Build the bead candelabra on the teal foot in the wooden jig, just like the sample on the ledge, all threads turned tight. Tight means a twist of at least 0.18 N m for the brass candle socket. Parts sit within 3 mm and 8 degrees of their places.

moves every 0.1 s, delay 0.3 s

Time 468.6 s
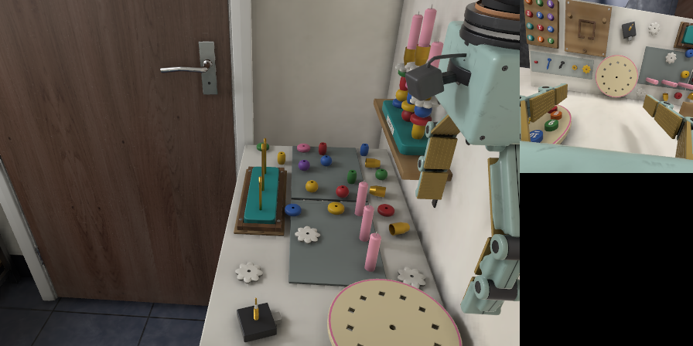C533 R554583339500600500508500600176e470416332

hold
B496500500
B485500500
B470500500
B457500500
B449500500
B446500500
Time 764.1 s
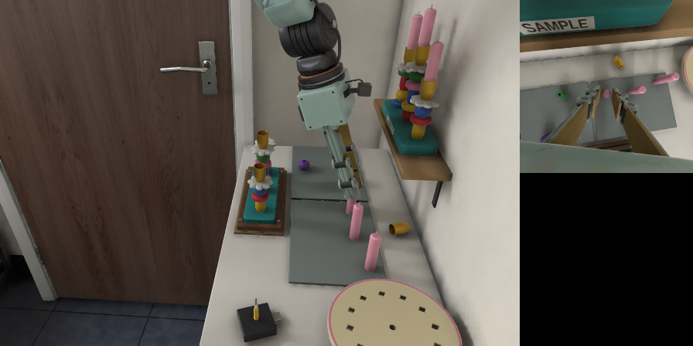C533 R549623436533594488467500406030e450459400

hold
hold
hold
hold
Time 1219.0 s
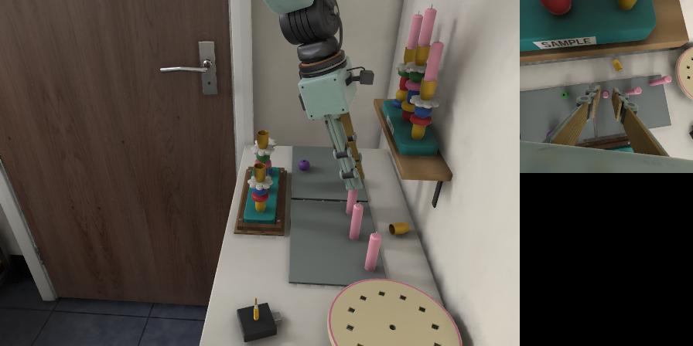C533 R549618436533594489467501406036e449457399

R500500500
hold
hold
hold
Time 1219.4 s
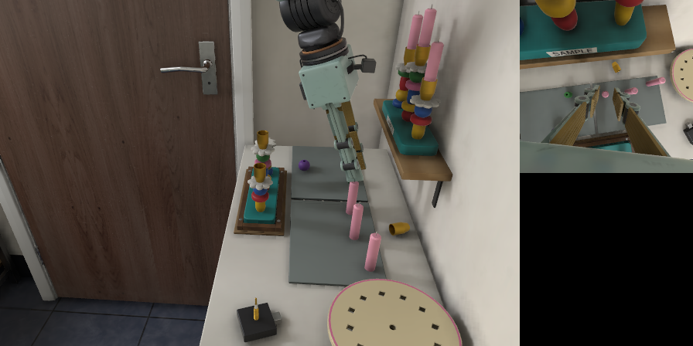C533 R549616436532594489467500406036e449456399

R500515501
R500529501
R501533501
R500522500
R500510500
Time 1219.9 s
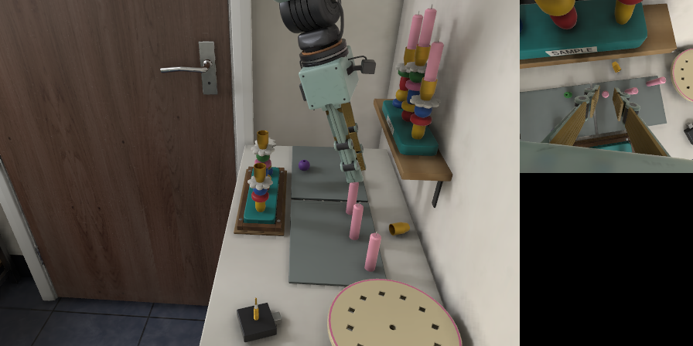C533 R549620436532594489467500406036e451460400

hold
hold
R500500500500500500478
hold
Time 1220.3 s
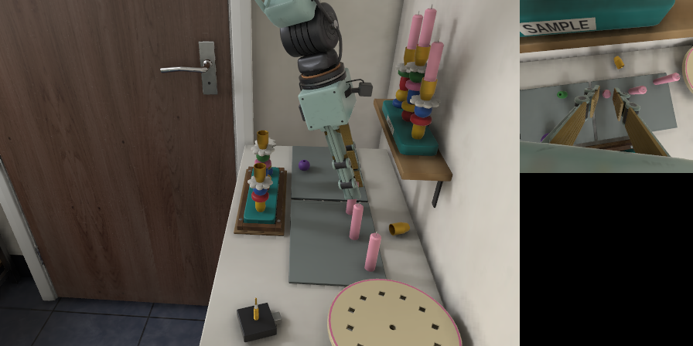C533 R549628436532594489467500406036e453464401

R500500500
hold
hold
hold
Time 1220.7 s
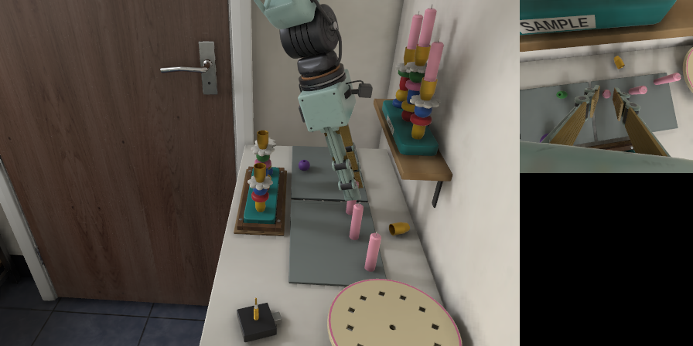C533 R549628436532594489467500406036e453464401

hold
hold
hold
R500500500500500500493
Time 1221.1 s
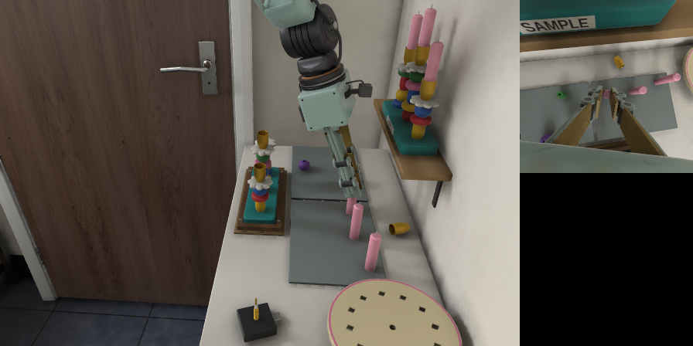C533 R549628436532594489467500406018e453464401

R500500500500500500504
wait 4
R500492500
R500486500
R499491499
R500503499
R501510500
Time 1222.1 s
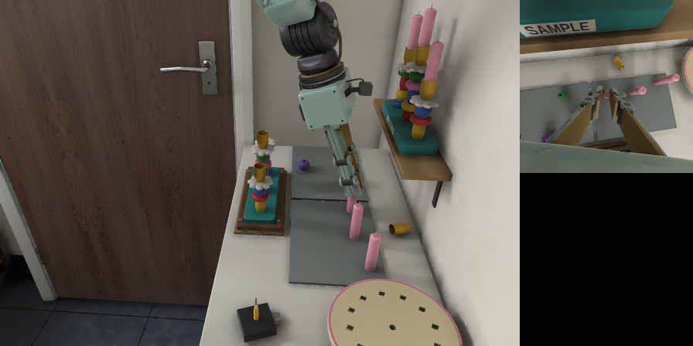C533 R549624436532594489467500406018e452462401

R501509500
R500506500
hold
hold
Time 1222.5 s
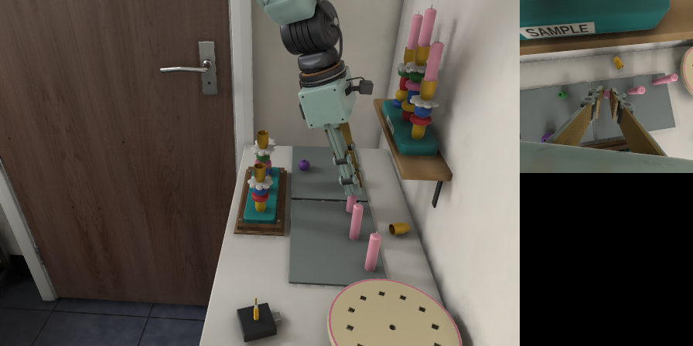C533 R549627436532594488467500406018e453464401

hold
R500500500500500500511
hold
hold
hold
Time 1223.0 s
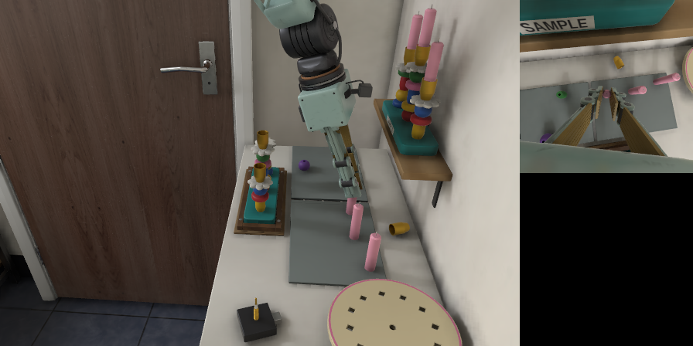C533 R549628436532594489467500406018e453464401

hold
hold
R500483500
R500468500500500500506
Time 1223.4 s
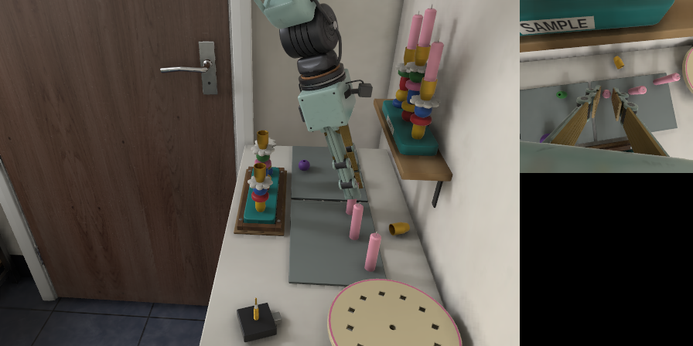C533 R549628436532594489467500406030e453464401

R499467500
R500481500
R500493500
hold
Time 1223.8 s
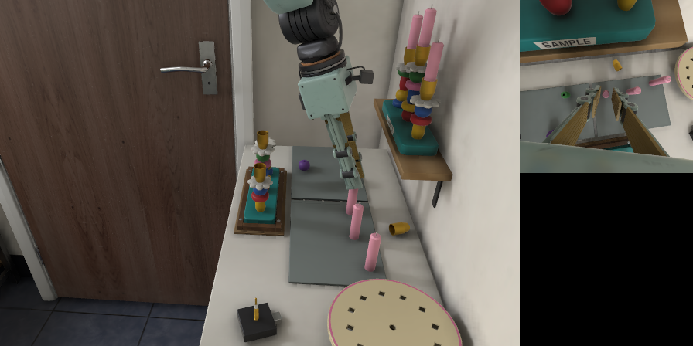C533 R549618436533594489467500406036e449457399

hold
hold
hold
hold
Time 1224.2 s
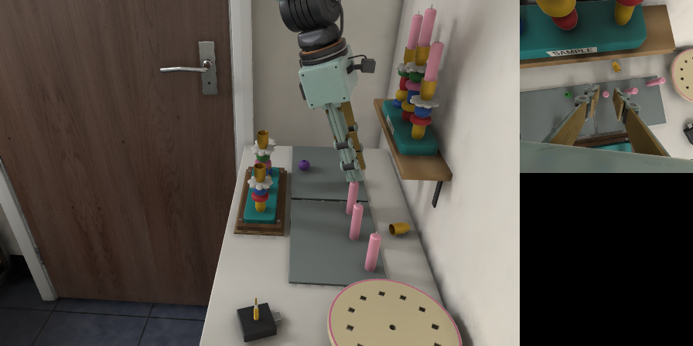C533 R549616436532594489467500406036e449456399

R500515500
R501530500
R501533500
R500522500
R500509501
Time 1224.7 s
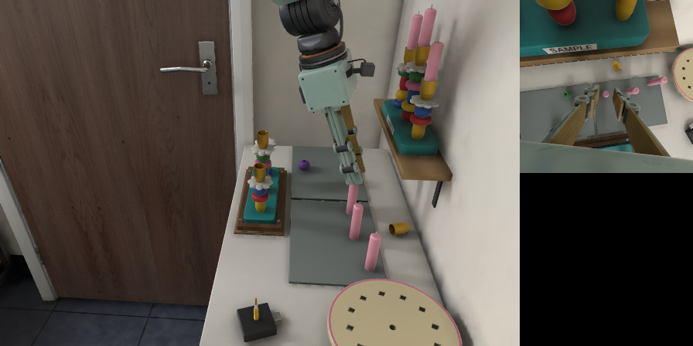C533 R549622436532594489467500406036e451460400

hold
R499501499
R499500499500500500478
R500500500
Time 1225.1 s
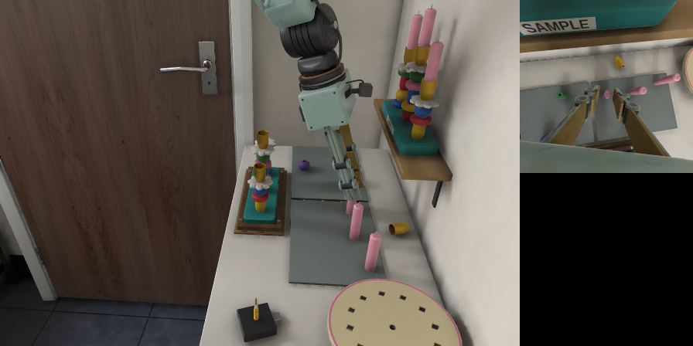C533 R550628436532594488467500406036e453464401

hold
R500500500
hold
hold
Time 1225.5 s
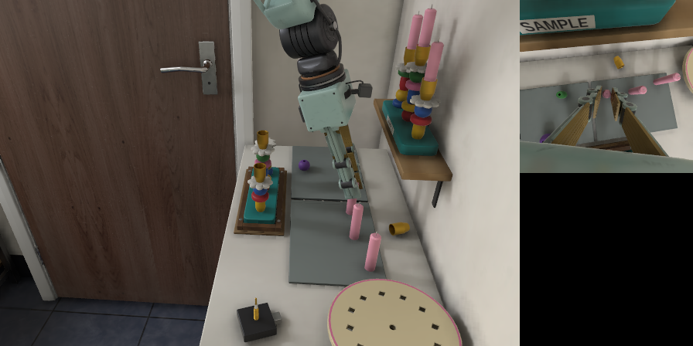C533 R549628436532594488467500406019e453464401

R500500500500500500493
R500500500500500500504
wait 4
R500491500
R500484500
R499490500
R500504500
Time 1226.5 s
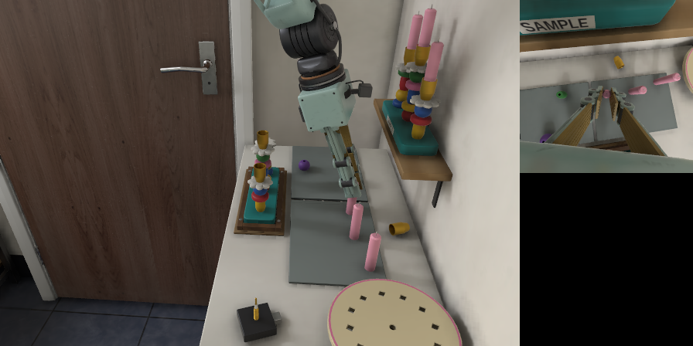C533 R550627436533594489467500406018e452463401

R501512500
R501510500
R500506500
hold
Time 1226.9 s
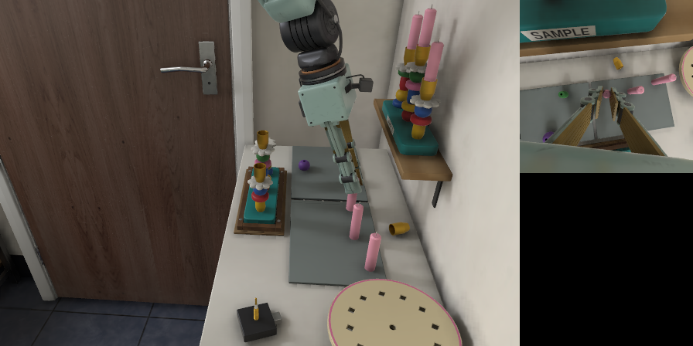C533 R549627436532594488467500406018e452463401

hold
hold
R500500500500501500511
R500500500
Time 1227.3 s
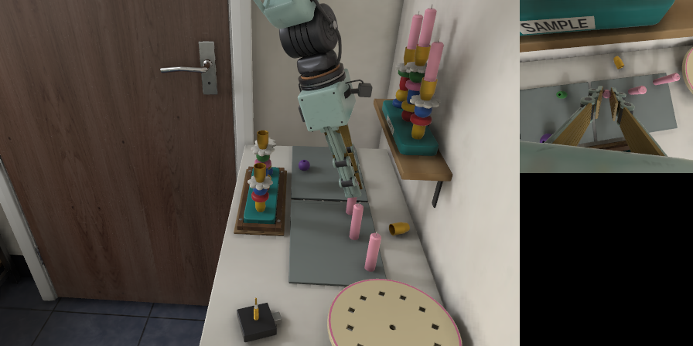C533 R549628436532594489467500406018e453464401

hold
hold
hold
hold
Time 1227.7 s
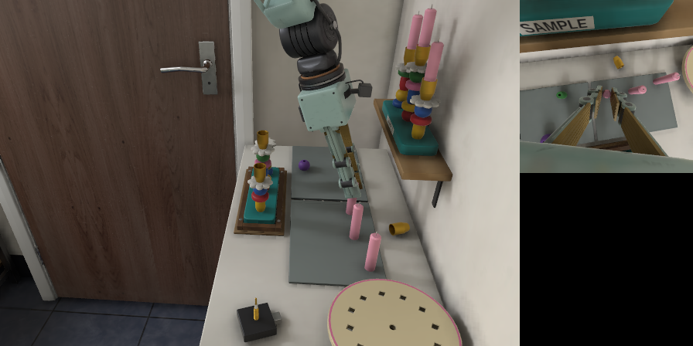C533 R549628436532594488466500406030e453464401

hold
hold
hold
hold
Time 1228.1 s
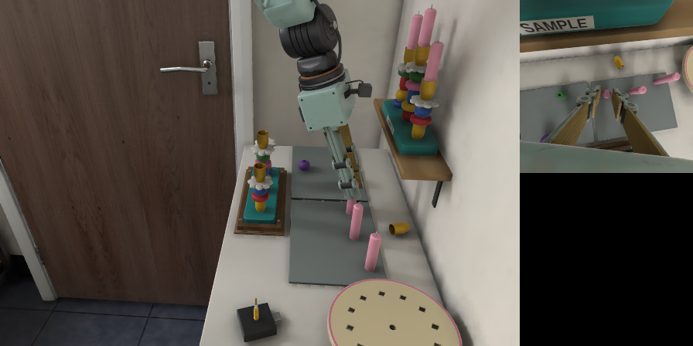C533 R549628436532594488466500406030e453464401

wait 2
R500483500
R500468500500500500506
R499467500
R500481500
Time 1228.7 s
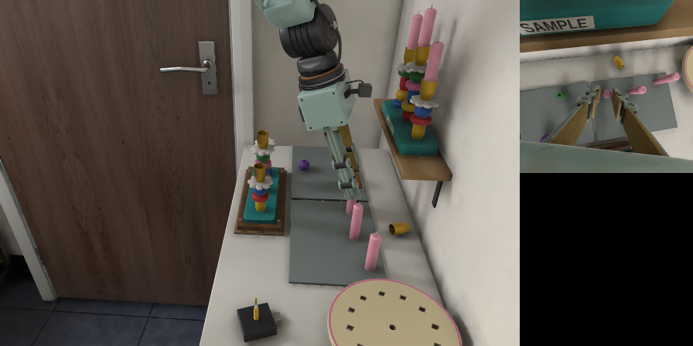C533 R550626436532594488466500406030e452462401

R500493500500500501500
hold
hold
hold
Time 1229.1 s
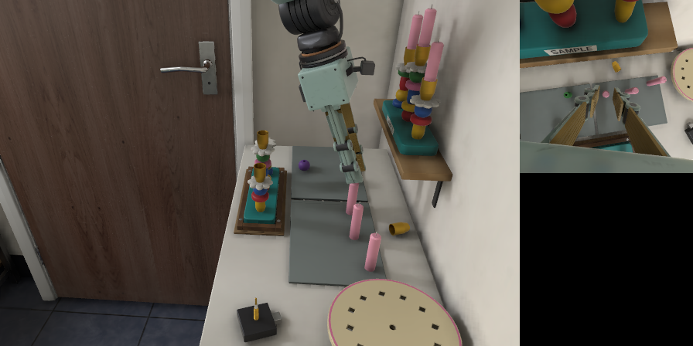C533 R549616436532594489466500406036e449456399

hold
hold
R501515500
R501530500
R501533500
